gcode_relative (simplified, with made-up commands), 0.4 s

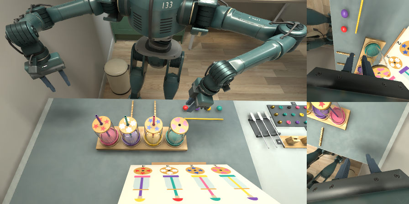R 482 -288 234, 12 13 -98, 71 -70 0, 48. L 413 236 178, 7 -26 -96, 97 23 1, 24. Base. Camera 770 156 726, -52 -11 -84, -24 97 2

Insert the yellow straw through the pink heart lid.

T2 G91 G1 X-23.5 Y25.5 Z-72.0 A12.0 B3.0 C0.2 S24.5
